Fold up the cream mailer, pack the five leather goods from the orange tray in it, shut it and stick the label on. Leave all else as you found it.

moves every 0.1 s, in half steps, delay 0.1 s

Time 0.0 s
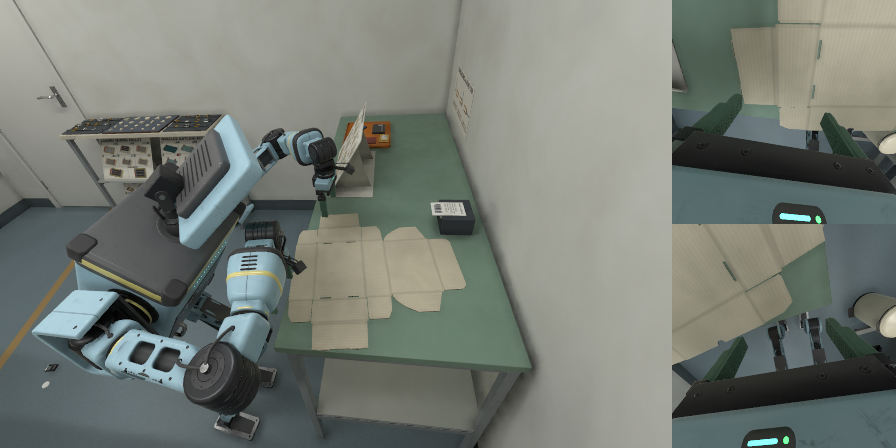C540 R449674386500600499477499403110e443630310 L482669478500600500478500402110e434633536

hold
E490500
E465501
E436502
E416503
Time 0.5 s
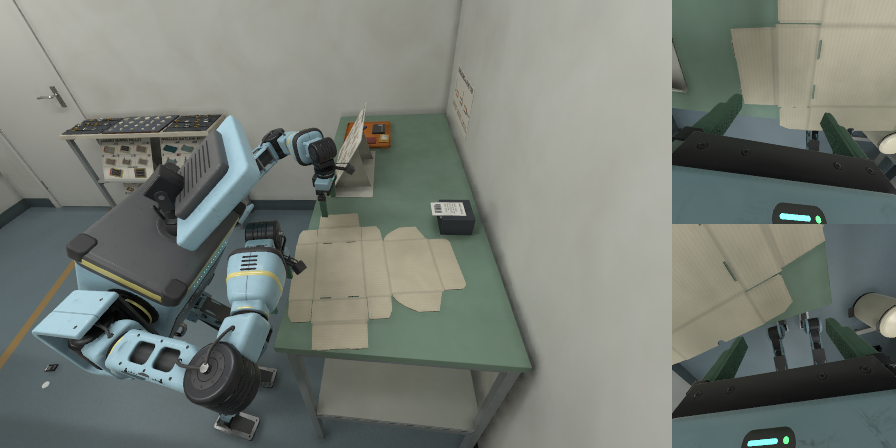C540 R449674386500600499477499403110e443630310 L482669478500600500478500402110e434633536

E417503
E439503
hold
hold
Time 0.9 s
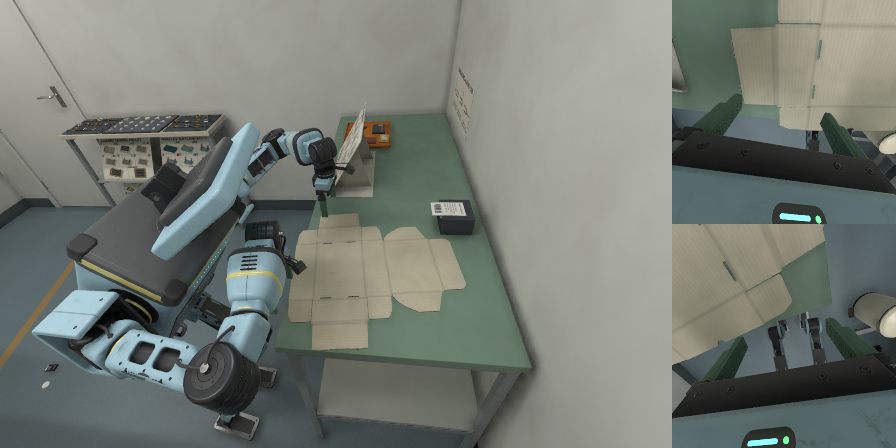C540 R449674386500600499477499403110e443630310 L482669478500600500478500402110e434633536

hold
hold
hold
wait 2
B499501507
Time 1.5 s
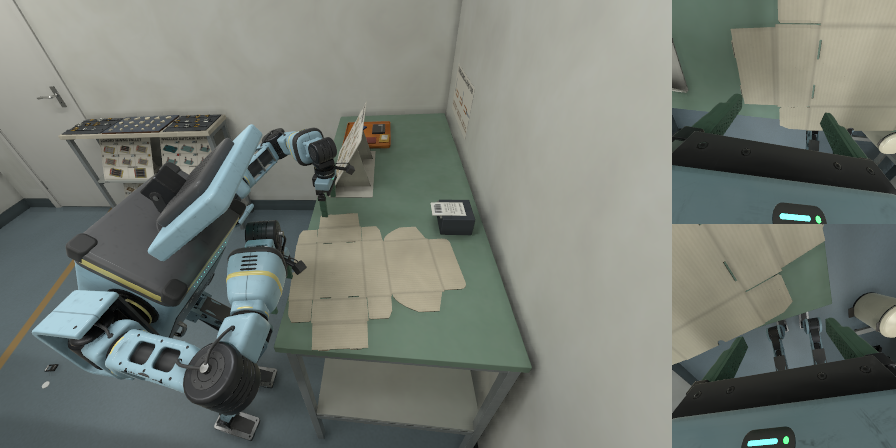C540 R449674386500600499477499403110e443630310 L482669478500600500478500402110e434633536

B498504523
B496506539
B496507546
B496507541
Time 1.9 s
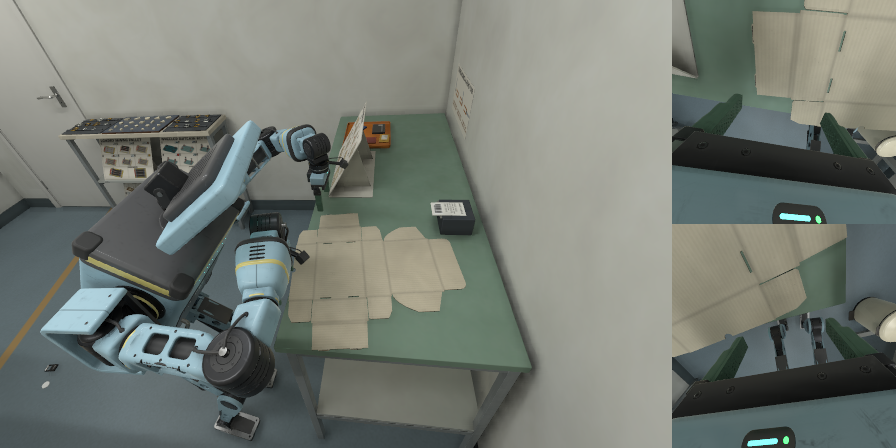C540 R450674395500600499485499401110e448630317 L475669490500600500486500401110e425633542

B498504525
hold
hold
hold
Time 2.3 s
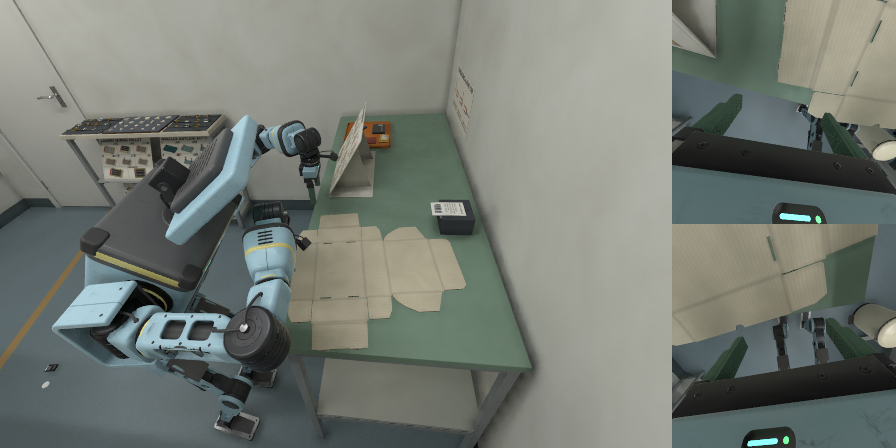C540 R450674403500600499492499400110e455630327 L469669499500600500492500400110e412633549

hold
hold
hold
L504500499500500498500
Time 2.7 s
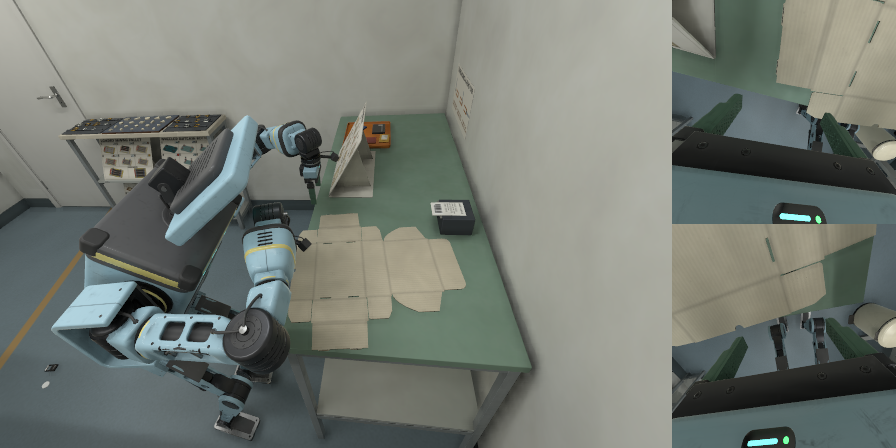C540 R450674403500600499491499400110e454630326 L469669499500600500492500400110e413633548

L508502497499500496500
L515504496497500494500
L521506497497498492500
L527506495497498490500
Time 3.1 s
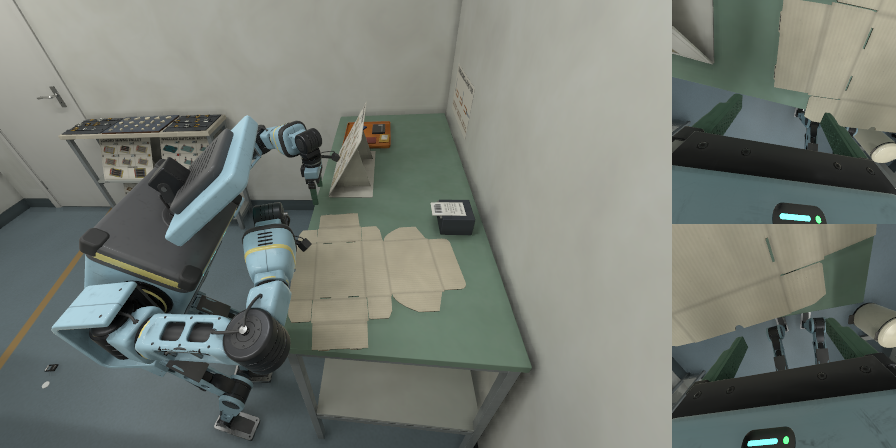C540 R450674402500600499492499400110e454630326 L472669498504600498492499400110e413633548

L531506494496500485500
L539506493496500481500
L543506492495500479500
L550504490495500479500
